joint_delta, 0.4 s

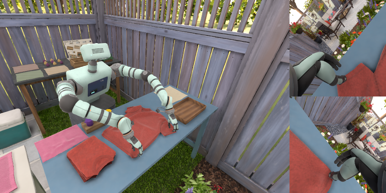R joints 115 52 -113 82 85 -49 85, 695 -176 48, -1 0 -100, 100 -4 -1, 27, tips 13 20 105, 18 59 105, 4 59 106. L joints 109 36 -108 47 119 -41 26, 768 125 50, 0 0 -100, -95 31 0, 27, tips 13 -19 104, 18 -59 105, 3 -59 105. Torso joints 129. Base. Camera 1033 -602 775, -49 69 -53, 80 60 4

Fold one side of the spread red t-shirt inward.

R457481501475448527520501t500499499i500500500m500501499 L458477510467483525481499t500500500i500500500m500500500 B500500500
